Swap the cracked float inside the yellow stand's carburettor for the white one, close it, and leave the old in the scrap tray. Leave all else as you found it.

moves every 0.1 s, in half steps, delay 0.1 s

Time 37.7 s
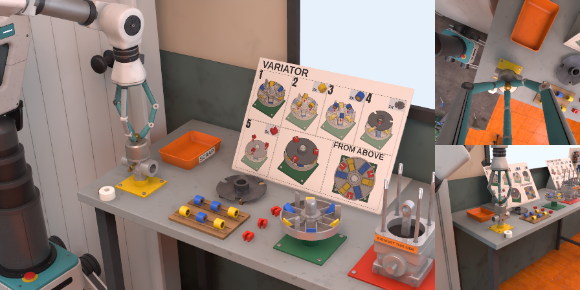C528 R437699650500600500585500448013t500487698i511507699m488506699e363594607

R500496503500352500500e501548464
R500496503500352500500
R500498503500352500500
R499498504500352500500e506550472
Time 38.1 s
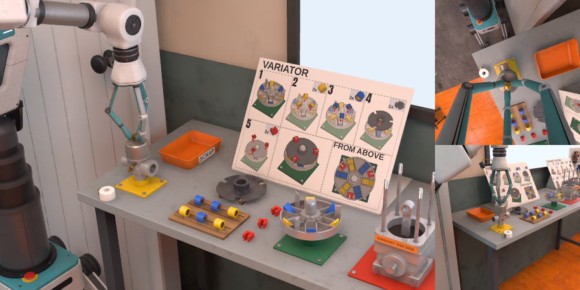C528 R437699650500600500596500527013t500487698i511507699m488506699e363602601

R499496504500352500500
R499496504500352500500e501538478
R499496504500352500500
R499496504500352500500i478485490m525489489e503538482
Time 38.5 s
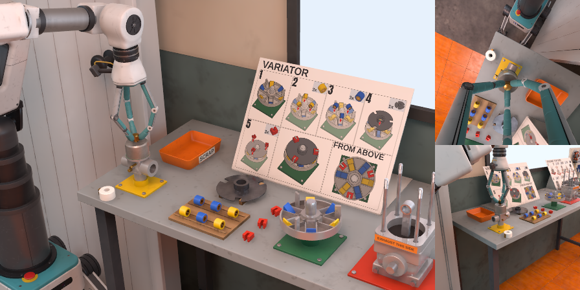C528 R437698650500600500546500589013t500487698i511507699m488506699e364608597

R499496504500352500500
R499496504500352500500e502538484
R499496504500352500500
R499494504500352500500e502532487
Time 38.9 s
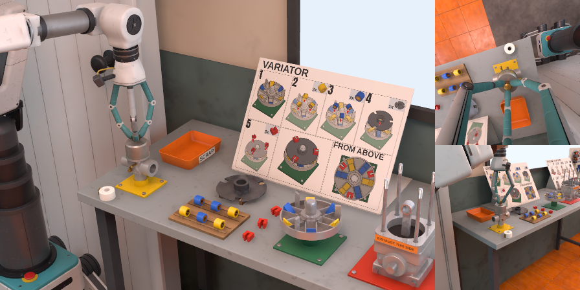C528 R437698650500600500466500594013t500487698i512506699m489507699e365615595

R499494504500352500500
R498494503500352500500e501526491
R498494503500352500500
R499494502500352500500i476487489m522488490
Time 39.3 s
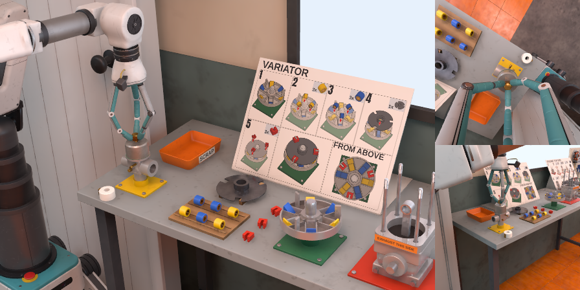C528 R437698650500600500408500539013t500487698i513505699m490508698e365619593

R500498503500360500500i475489489m521487490e501530491
R500498503500398500500
hold
hold
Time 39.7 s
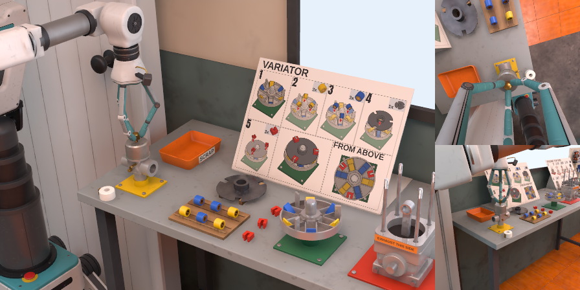C528 R437698650500600500403500478013t500487698i513506699m490508699e366623593

hold
hold
Ri474489488m521486490
R500490503500502500500
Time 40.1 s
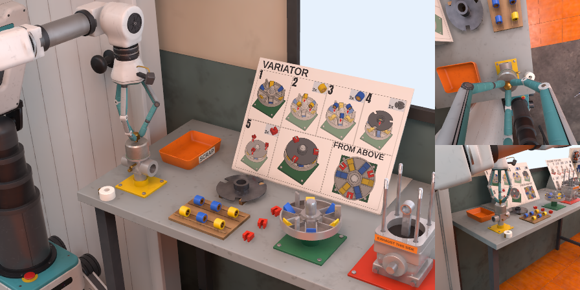C528 R437698650500600500403500475013t500487698i512506699m490507699e366623593

R503474502500506500500
R520462500500518500500
R547462497500536500500
R572474493500554500500
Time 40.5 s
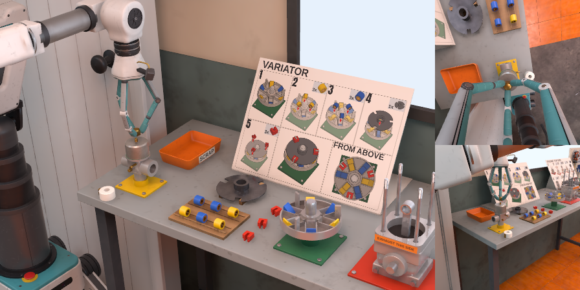C528 R440693650500600500401500483013t500487698i512507699m489507699e367621594

R590492489498570499500e546490546
R593514488498580499500e551498549
R587532489498588499500
R576552491498592499500
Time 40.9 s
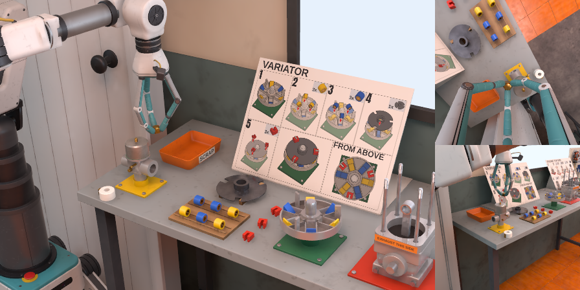C528 R454694648499600500403499525013t500487698i511507699m489507699e375620602

R566566491498596499500
R552578493498596499500e536536529
R541588498498598499500e530538524
R531598498498596499500e526544519
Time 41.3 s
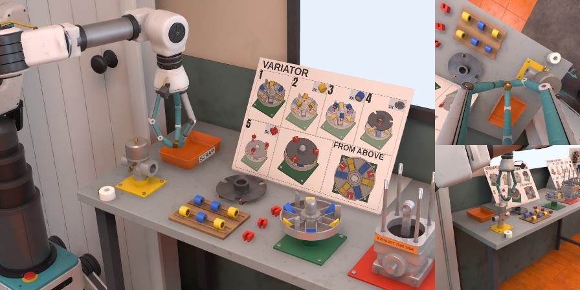C528 R464706646499600500429500571013t500487698i511507699m489507699e381625607

R523610499498596499500e521548515
R514610501500586497500
R509600501500568497500
R503580502501546498500
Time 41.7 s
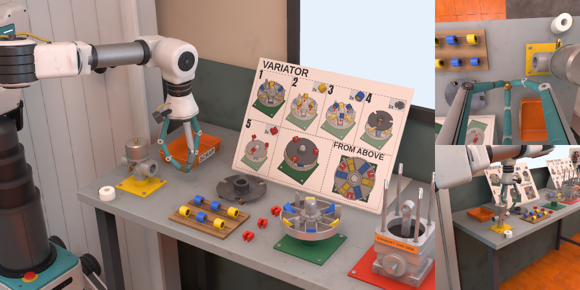C528 R467724645500600500471500596013t500487698i511507699m489507699e384633609

R500556503500524500500
R499534502
Rt500515495m523488490
hold
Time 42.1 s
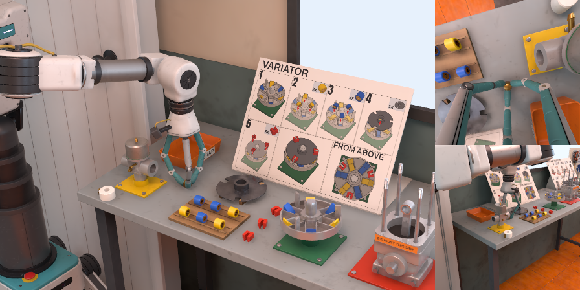C528 R467732645500600500481500598013t500487698i511507699m489507699e385638609

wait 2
R500498503t500508497i487494495m512494495
Rt500501500i500500501m500500501
R500496503t500499500i501500500m499500500
R500494503t500498500i501501500m499500500
R500480503t500498499i501501499m499501499
R499460502t500498500i502501500m498501500e497478500
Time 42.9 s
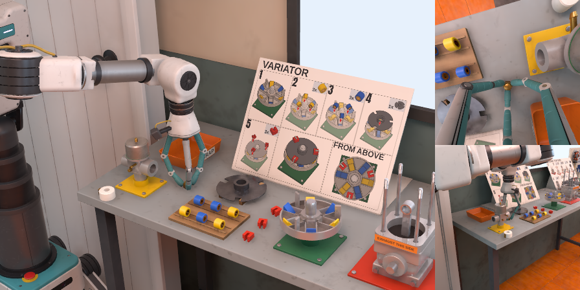C528 R467732645500600500481500598018t500485699i514508699m487508699e385638609

R499428502t500492501i507504500m492505500e494458501
R498402503t500486501i512507500m488507500
R498380503t500482500i515508500m485509500
R495370504t500483500i515508500m485508500
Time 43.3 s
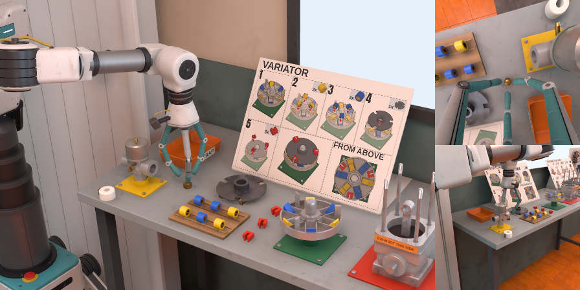C528 R467720645500600500481500598042t500472699i523514699m477514699e383630609

R484372505e481434499
R470384508
R447408511
R426436513
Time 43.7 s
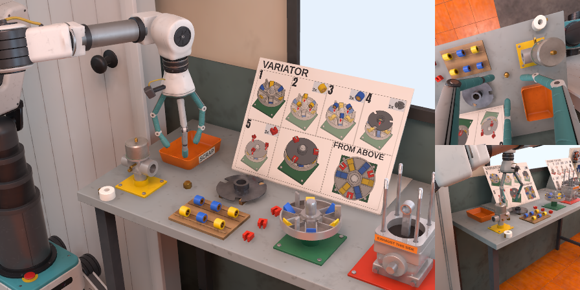C528 R464700646500600500481500598069t500459699i535520699m464520699e379619608

R401462517e439462451
R385482518
R384496520
R398508518
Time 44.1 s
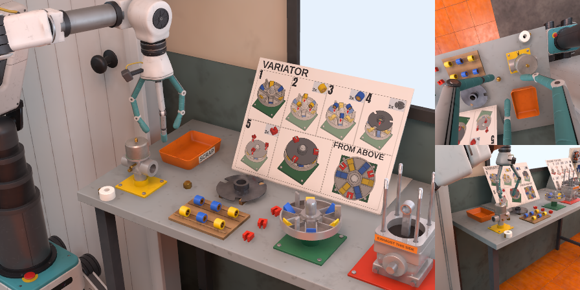C528 R449694648501600500481501598069t500459699i535520699m464520699e369613599

R428526514
R459542509e486512482
R480552508
R494552505
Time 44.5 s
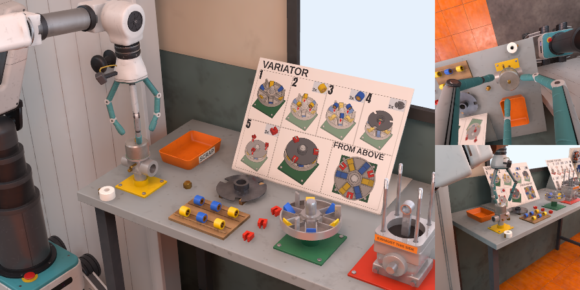C528 R438699650500600500481500598069t500459699i536520699m464520699e365614595

R498536503
hold
hold
hold
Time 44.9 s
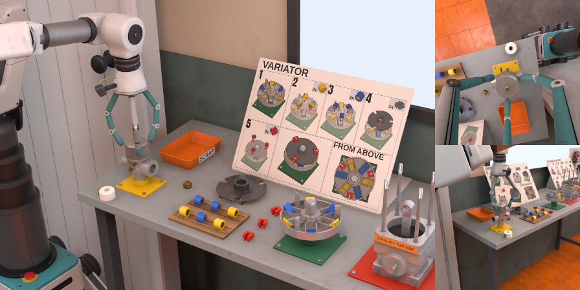C528 R437705650500600500481500598069t500459699i536520699m464520699e365617595

hold
Rt500505500i495498500m505498500
Rt500511500i491495500m509495500
Rt500501500i498499500m502499500
Rt500506499i491495499m509495499
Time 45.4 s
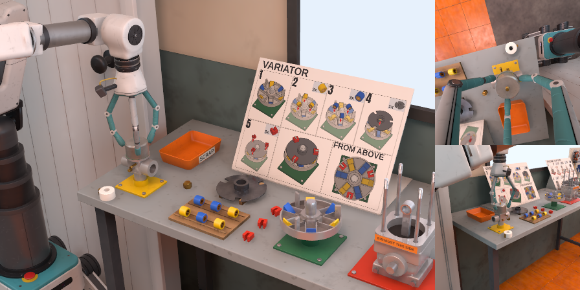C528 R437705650500600500481500598056t500466699i530517699m470517699e365617595

Rt500512497i484491496m516491496
Rt500518496i479488494m521488494
Ri480488494m520488494
Rt500515497
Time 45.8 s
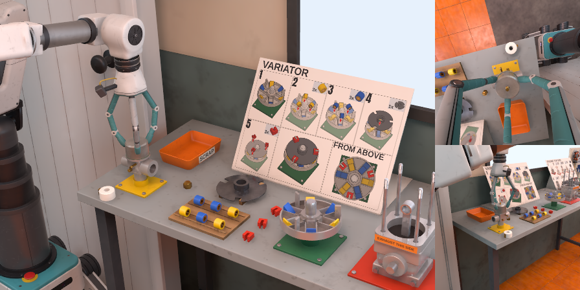C528 R437705650500600500481500598052t500468698i528517699m472516699e365617595

R499490504
R499474504
R500456503
R500442503
R500434500
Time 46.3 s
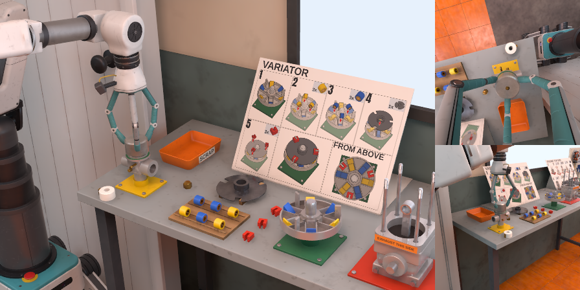C528 R437701650500600500481500598052t500468698i528517699m472516699e365614595

R500432500
R512438484e488474503
R525452462
R543472435
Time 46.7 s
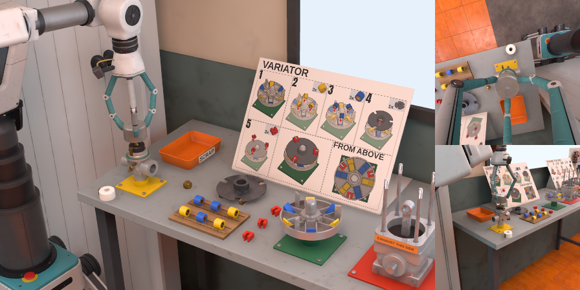C528 R438691649500600500481500598052t500468698i528517699m472516699e363610596

R555490414i480487494m520489494
R559514409e510532493
R555538414e512538494
R546568430e515544493
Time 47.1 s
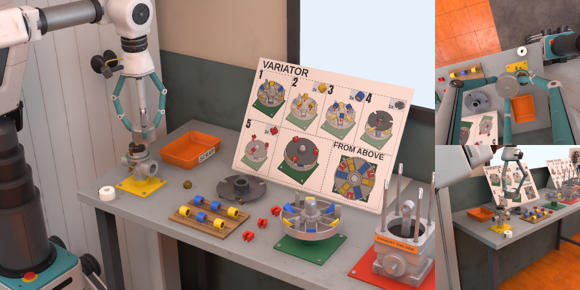C528 R446690635500600500481499598052t500467698i528516699m472516699e364614595

R536596447e516556492
R524618463e517568490
R515630479e514570491
R507630490
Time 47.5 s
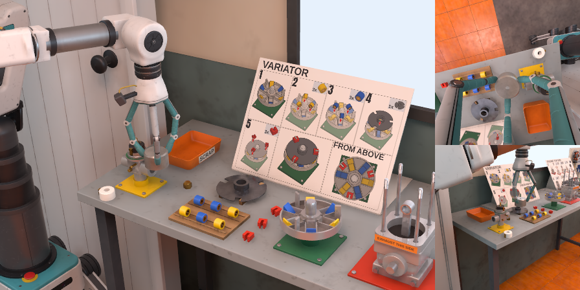C528 R452705626499600500481499598052t500467698i528516699m472516699e367624594

R502620497
R499596502
R498566503
R498540503
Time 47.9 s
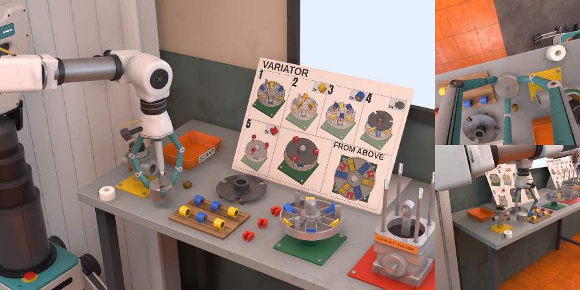C528 R453724625499600500481500598052t500467698i528516699m472516699e369633593

hold
hold
hold
hold
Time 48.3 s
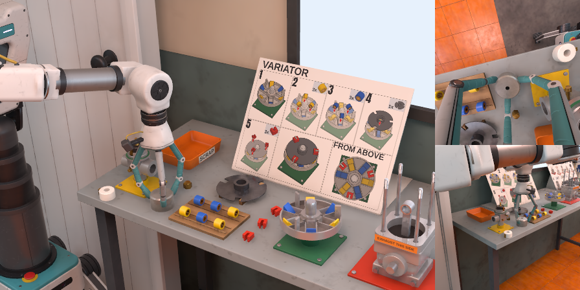C528 R453728625500600500481500598054t500466699i529517699m472517699e369634593

Rt500507499i490494498m510495498
R500498503t500499500i500500501m500500501
Ri501500500m499500500
R500496503500502500500t500499500i501501500m499501500
R500480503t500499500i501501499m499501499
R499458504500500500500t500498500i502501500m498501500e499478502
R498424506t500497500i502501500m497501500e492456501
R494402508i503501500m497501500
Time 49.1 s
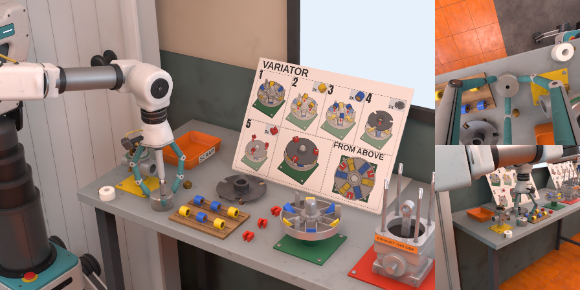C528 R453724625500600500482500598059t500464699i531518699m470518699e368631593

R491390516
R485392524t500499500i502501500m498501500
R479404536t500499501
R472416546t500499501m499501501e488452506
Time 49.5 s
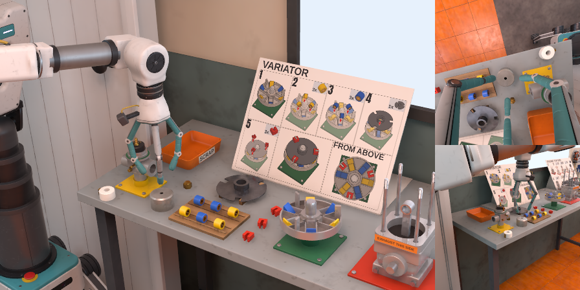C528 R451708627500600500481500598064t500462699i534519699m467519699e366623593

R465432559
R459446569
R451464581
R447478587e494476505
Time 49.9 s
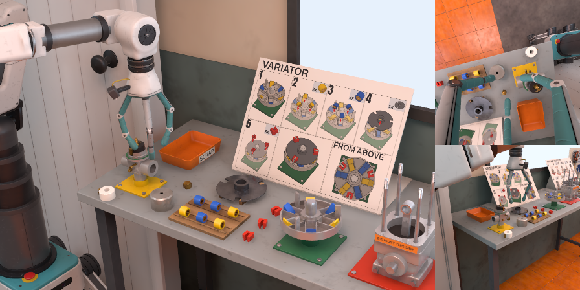C528 R446697636500600500481500598066t500461699i534520699m466520700e364616594

R450488580e499476509
R459492567e498484506
R473496544e499490504
hold
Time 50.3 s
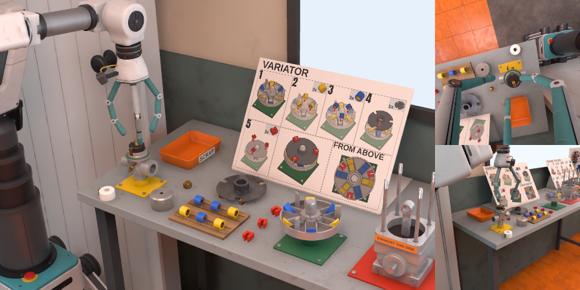C528 R438695648500600500481500598066t500461699i534520699m466520700e364612595

hold
hold
hold
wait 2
R500518503t500505500i496498500m504497500
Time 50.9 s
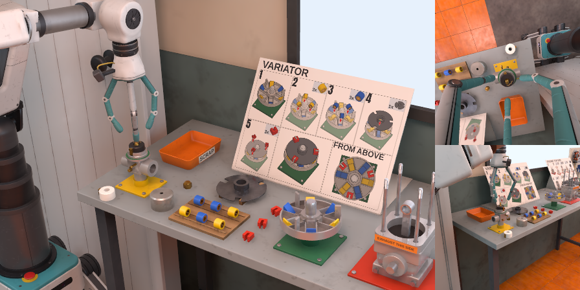C528 R437695650500600500481500598066t500461699i534520699m466520700e364612595

R500536503
R500552503t500505500i496498500m505497500
R500554503t500504500i496498500m505497500
R500538503i496498500
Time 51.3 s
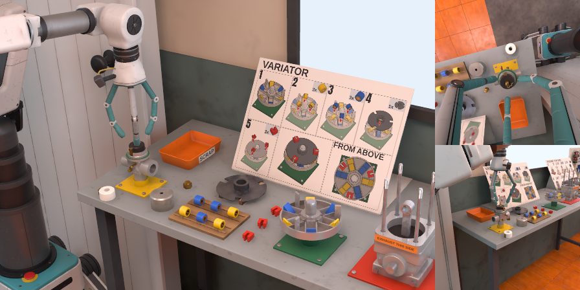C528 R437701650500600500481500598055t500467700i530517699m471517700e365616595

Rt500505499i495497499m506497498
Rt500501500i499499500m501500500
hold
hold
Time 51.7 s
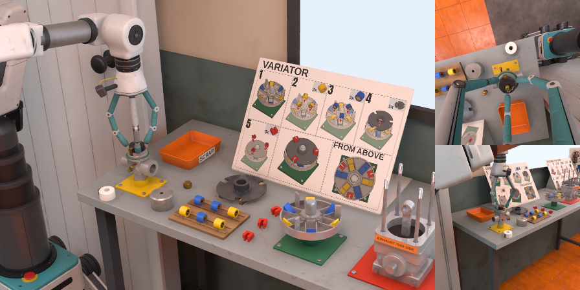C528 R437705650500600500481500598047t500470699i526515699m474515700e366617594

Rt500505500i496498500m504497500
Ri492495500
Rt500505500i496498500m505497500
Rt500505500i496498500m505498500
Rt500504499i496498499m505497499
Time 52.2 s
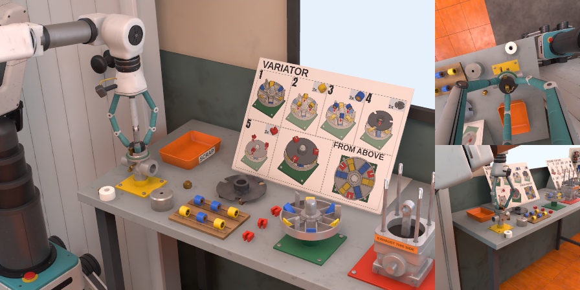C528 R437705650500600500481500598038t500475700i522513699m478512700e366617594

Rt500507498i490494497m510494497
R499490502
R499476502
R499458502
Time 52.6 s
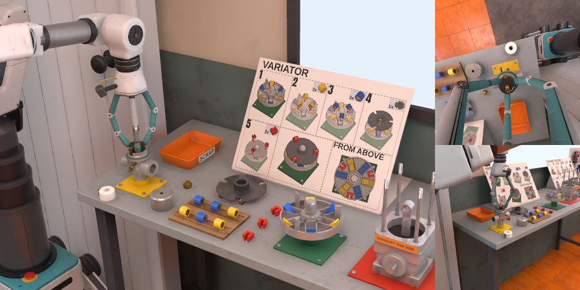C528 R437704650500600500481500598035t500476699i521512699m479512700e365617594

R500444503
R501436506e494470508
R504432508500498500500e496466512
R515436521500496500500
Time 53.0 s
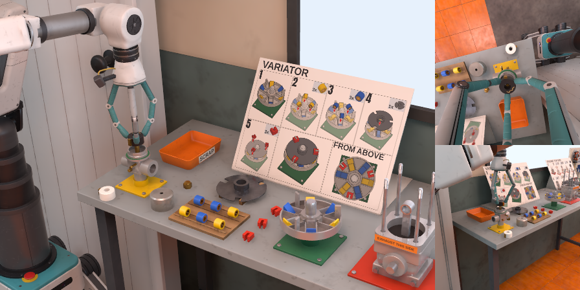C528 R437696650500600500481500598035t500476699i521512699m479512700e364612596

R533448543500494500500
R555466567500492500500
R574482588499490502500e577500578
R585494601498486499500e588506593
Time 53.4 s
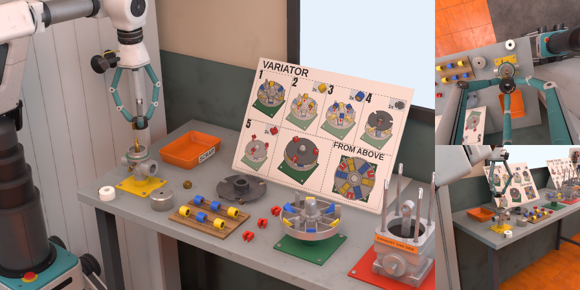C528 R443688656500600500478500598035t500476699i521512699m479512700e372610603

R588506606498486499500e589514602
R585520604498486499500e578526596
R578536594501486498500e573536590
R566556580501486498500
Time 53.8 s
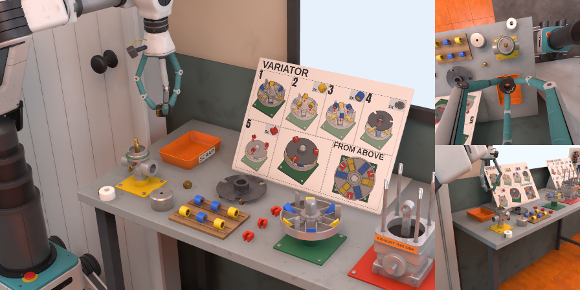C528 R456689671499600500472500596035t500476699i521512699m479512700e382611616

R553576563501486498500
R538594547500488497500
R524610532500488497500i492494497m510496496e530562527
R511610518
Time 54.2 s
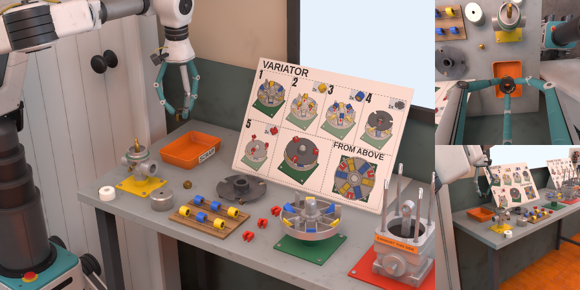C528 R466702683499600500463500593035t500476699i521512699m479512700e393622628

R504594508500494500500
R499566504500496500500
Ri490495497m508495498
R499514502
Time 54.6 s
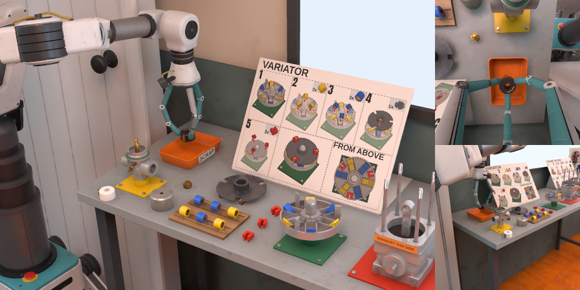C528 R467717684499600500460500592035t500476699i521512699m480512699e395629629

hold
hold
hold
hold
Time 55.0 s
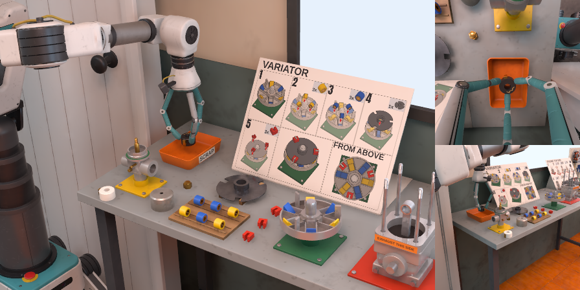C528 R467718684500600500460500592035t500476699i521512699m479512699e395629629

hold
R498512506
R500526510
R499546512
R500554507e507528507
R499548504
